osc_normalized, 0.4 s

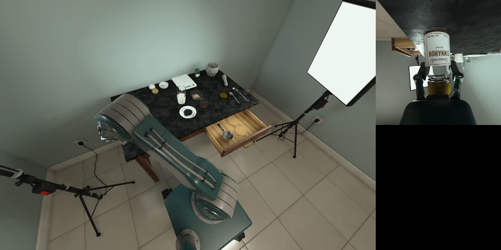R 500 143 208, 13 -78 -62, 99 17 0, 41. Base. Camera 8 122 836, 53 -28 -80, -47 -88 0

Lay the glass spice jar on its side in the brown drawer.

[0.000, 0.000, 0.188, 0.000, 0.000, 0.000, 0.15, 0.000, 0.000, 0.000]
